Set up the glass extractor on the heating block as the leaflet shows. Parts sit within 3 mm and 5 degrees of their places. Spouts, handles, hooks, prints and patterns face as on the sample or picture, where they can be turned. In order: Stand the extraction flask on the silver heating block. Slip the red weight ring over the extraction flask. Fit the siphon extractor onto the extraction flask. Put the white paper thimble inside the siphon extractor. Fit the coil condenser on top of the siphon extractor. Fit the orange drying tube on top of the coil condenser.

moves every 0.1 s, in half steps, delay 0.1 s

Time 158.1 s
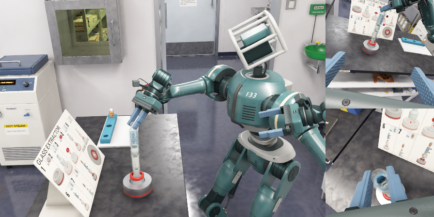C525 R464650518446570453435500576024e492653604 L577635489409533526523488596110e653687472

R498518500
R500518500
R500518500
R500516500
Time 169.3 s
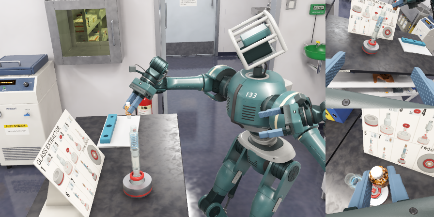C525 R460640532441569458443501582026e489644616 L577635489409533526523488596110e653687472

R518488444
R516496456
R509506473
R505512485
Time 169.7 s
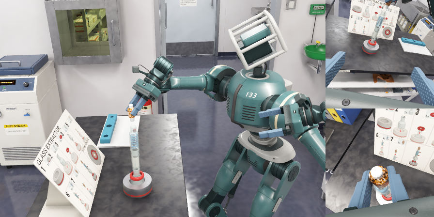C525 R464637520441569458443501582026e493639605 L577635489409533526523488596110e653687472

hold
R500504498
hold
hold
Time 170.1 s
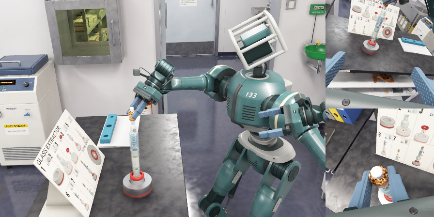C525 R464639518441569458443501582026e493640603 L577635489409533526523488596110e653687472

hold
R500502500
R500504500500498502500
R500506502
R500508502500500500500
R500508500
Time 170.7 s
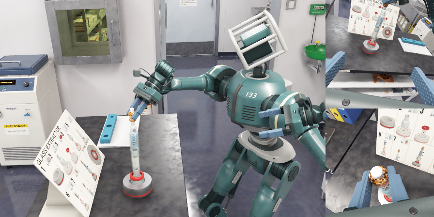C525 R464639518441569458442500581026e493641604 L577635489409533526523488596110e653687472

R500510500
R500510500
R500510500
R500512500
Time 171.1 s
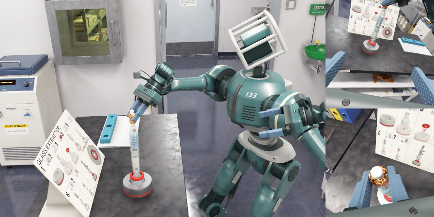C525 R464641518441569458442500581026e493642604 L577635489409533526523488596110e653687472

R500516500
R500516500
R500516498
R500514498
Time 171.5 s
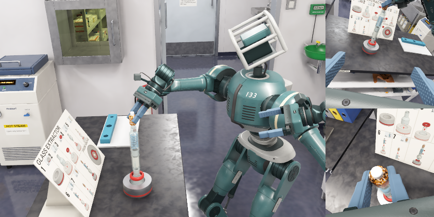C525 R464643518441568458442500582026e492644605 L577635489409533526523488596110e653687472

R500514500
R500516500
R500516500
R500516500
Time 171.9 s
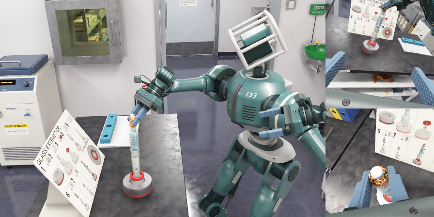C525 R464646518440568457442500582026e492645606 L577635489409533526524488596110e653687472

R498520498
R498502498
R498502498502500498500
hold
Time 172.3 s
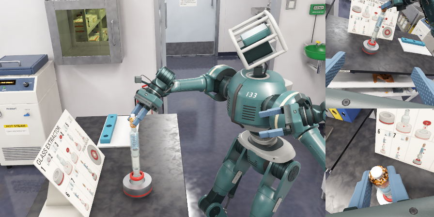C525 R465646518440568457442500582026e492645606 L577635489409533526523488596110e653687472

hold
hold
hold
R500502500500500498521
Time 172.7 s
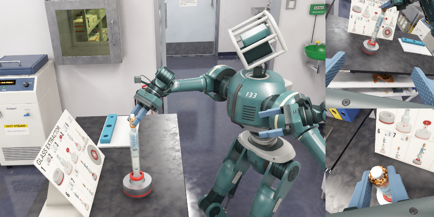C525 R464646518441568458442500582026e492645606 L577635489409533526523488596110e653687472

hold
R498500500500500500500
R500498500
R502496502
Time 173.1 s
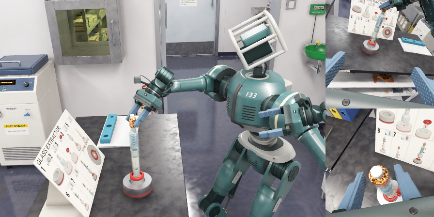C525 R464646518441569458442501582047e492645606 L577635489409533526523488596110e653687472

R509490505
R515482511
R526470517
R537462526
